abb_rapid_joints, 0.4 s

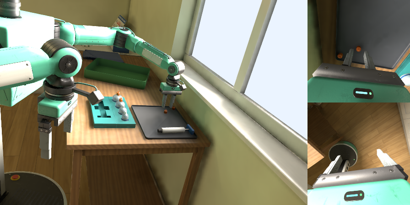R joints 132 79 -115 124 -74 99 -135, 421 -396 242, 0 0 -100, 0 -100 0, 110. L joints 90 47 -100 77 92 -81 -34, 684 368 53, -1 1 -100, -90 -44 1, 33. Torso joints 569. Base. Camera 652 -928 633, -3 91 -41, 98 11 18
T_ROB_R: MoveAbsJ [132.0,79.0,-114.7,124.2,-74.3,99.4,-135.1], vmax, fine, tool0;
T_ROB_R: g_MoveTo 110.0;
T_ROB_L: MoveAbsJ [89.8,47.4,-99.7,77.4,92.0,-80.8,-34.2], vmax, fine, tool0;
T_ROB_L: g_MoveTo 32.8;
Set_torso [568.7];
Set_base [0.0,0.0,0.0];

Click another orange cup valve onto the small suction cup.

T_ROB_L: MoveAbsJ [88.0,47.1,-99.8,76.8,91.1,-79.1,-34.3], vmax, fine, tool0;
